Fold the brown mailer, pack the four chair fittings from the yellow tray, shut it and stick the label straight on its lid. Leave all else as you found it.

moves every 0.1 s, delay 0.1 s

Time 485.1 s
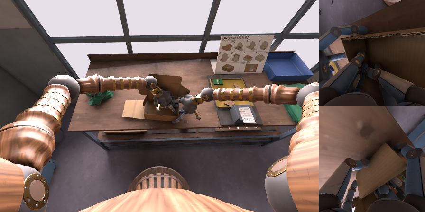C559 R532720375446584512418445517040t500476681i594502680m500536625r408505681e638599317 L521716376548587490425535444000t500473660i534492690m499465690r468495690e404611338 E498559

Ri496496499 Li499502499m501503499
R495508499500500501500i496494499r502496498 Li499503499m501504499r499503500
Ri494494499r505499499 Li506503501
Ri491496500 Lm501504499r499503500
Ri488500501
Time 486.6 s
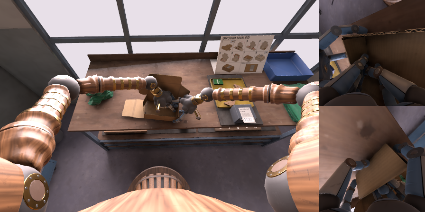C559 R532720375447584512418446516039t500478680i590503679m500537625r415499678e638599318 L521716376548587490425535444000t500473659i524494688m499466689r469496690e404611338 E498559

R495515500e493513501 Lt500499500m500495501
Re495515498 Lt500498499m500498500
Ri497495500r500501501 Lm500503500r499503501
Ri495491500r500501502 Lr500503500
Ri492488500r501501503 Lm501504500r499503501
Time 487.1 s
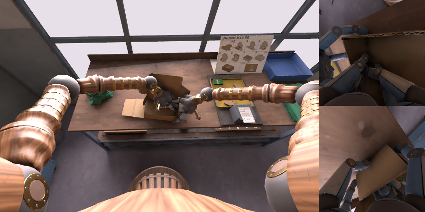C559 R532720375447584512418446517038t500480679i591503678m500537624r415500678e637599319 L521716377548587490425535444000t500473660i524494688m499465689r469496689e404611338 E498559

R495514499i489488500r501501503 Lm501502500r497503501
Ri487492501r502501501 Lt500499499m501504499
Ri485499501r502500499 L496501498500497500500m501505499
L489501496500491500500t500499499
L481496496500492501500m500502499r496504501
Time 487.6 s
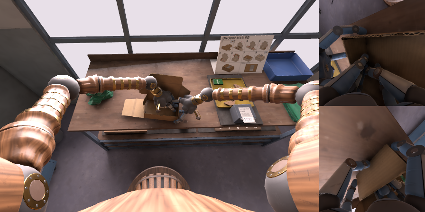C559 R532720375447584512418446518037t500480679i589494678m500537623r415501680e637599319 L520716376548587493427535441000t500473660i524494688m499466690r470495689e401611337 E498559

L476484499502501502500m500501499r494505501e480483499
Ri498506501r500500499 L476476501505509503500t500499499e483475504
Ri496511501r500499499 L481473502506513505500r500499500e490473507
Ri495512502r500499498 L486475501506515506500r502497500e496473509
Ri491512502 L488475501507515506500t500499500e498472509
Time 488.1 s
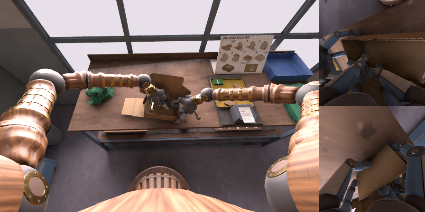C559 R533721375447584512418445517036t500481678i590500678m500537623r415500679e638599318 L509706376543590496420535451000t500473660i524494688m499466689r465499690e393598339 E498559

Ri488509502r501500499 L488475501507515505500e498473508
Ri486504501r501500501 L488475501507516505500e498473507
L487479504506516505500e501476507
L487486510505515505500
R495512499 L486492514505515504500
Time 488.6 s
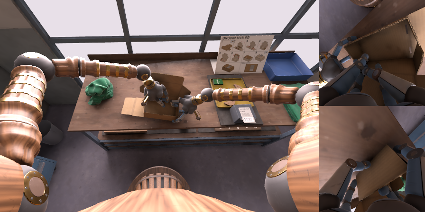C559 R532721375447584512418445517036t500481678i590505679m500538623r415499678e638599318 L503694377534594497408532479000t500472660i524494688m499465689r467497690e391586342 E498559

L486493516505515504500
L487494518504513504500t500499499m500502500
L490495520504511503500r498500500
Ri497493499r500501500 L493497523503508502500e511496506
Ri496488499r501502501 L498499525m500502500
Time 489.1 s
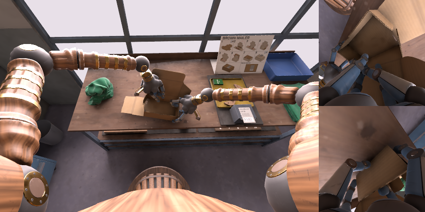C559 R532721375446584513418445517035t500482678i589506679m499536623r415499678e638599318 L496690387526597498404526508000t500472660i524495688m499465690r467497690e394580344 E498559

Ri496488499r501503501 L499498512r500499500
Ri493488499r502503501 L495496483500499499500r499500500
Ri491493500r503503501 L490493461500499497500m500502500e473495488
Ri490499501r504502500 L488493453500500496500e468492485
L486493454499500496500m500503500e468495483
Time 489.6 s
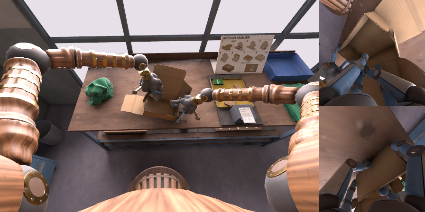C559 R532721375446583513419445518034t500482678i589493678m500536622r414501679e638600318 L493688381528596498404528509000t500472660i524494688m499463690r468496689e386578340 E498559

L483493456499500494500m500505499e465501478
L477494459498500492500e457503470
L470495463498501490500t500499499m500504499e454506463
L464496473498501490500m500504499
L457499487498500491500
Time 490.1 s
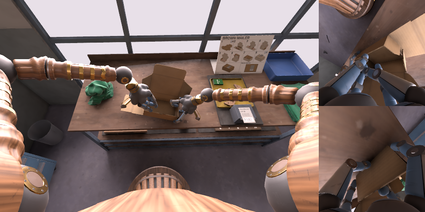C559 R532721375446583513419445518034t500482678i588493678m500536622r415501679e638600318 L481685359540591497409541509000t500472660i524494688m499464690r468496689e362579323 E498559

L453500499498500491500t500499500
L451501504499500491500m500503499e466511454
L451501505499500492500e472513456
L452501504498500492500t500499499e477517457
L453501504499500492500t500501500m500501499e482520459
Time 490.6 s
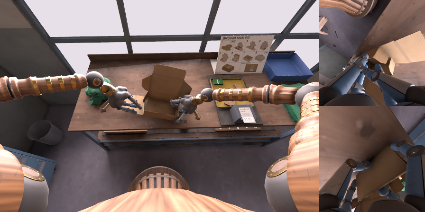C559 R532721375446583513419445518034t500482678i588493678m500536622r415501679e638600318 L456684359555584495417555508000t500472660i524494688m499464690r468496689e344585297 E498559

L453501504499501492500t500500499e486520462
L462501504499501494500t500499499e492516473
L481501502499500497500t500502502m500498501e497508488
Lt500502502
Lt500499499
